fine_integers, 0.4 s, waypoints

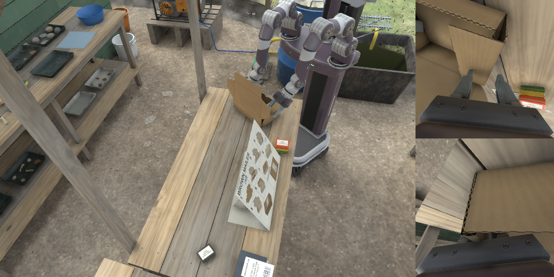R 518 -116 24, 53 -10 -84, -5 99 -14, 27. L 511 134 92, 55 -19 -81, -5 96 -26, 50. Base. Camera 1428 930 1288, -33 -56 -76, -80 59 -8
51803,-11583,2446,-1138,25836,-1693,2689,51088,13391,9240,-1602,25391,-3210,4982,0,0,0

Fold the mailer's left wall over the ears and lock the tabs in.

52116,-11665,1418,-1074,25566,-1650,2689,51330,11733,7890,-1218,25572,-2174,3729,17,-28,-2
